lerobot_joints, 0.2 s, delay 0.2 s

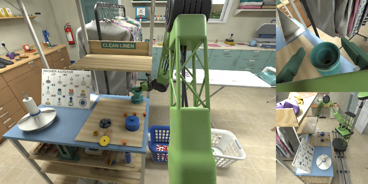R joints 18 33 123 -65 -52 24, 854 -80 159, 76 50 -42, 55 -83 0, 102. Torso joints 566. Base. Head -17 33. Camera 25 169 667, 80 -25 -55, -29 -96 0
{"j1.pos": 18.1, "j2.pos": 32.7, "j3.pos": 123.0, "j4.pos": -64.5, "j5.pos": -51.8, "j6.pos": 24.1, "grip.pos": 98, "t1.pos": 565.7, "forward.pos": 0.0, "left.pos": 0.0, "turn_left.pos": 0.0, "pan.pos": -17.1, "tilt.pos": 33.1}

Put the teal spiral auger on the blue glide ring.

{"j1.pos": 17.6, "j2.pos": 36.0, "j3.pos": 123.6, "j4.pos": -61.3, "j5.pos": -53.4, "j6.pos": 19.7, "grip.pos": 98, "t1.pos": 565.7, "forward.pos": 0.1, "left.pos": 0.0, "turn_left.pos": 0.0, "pan.pos": -17.1, "tilt.pos": 33.1}
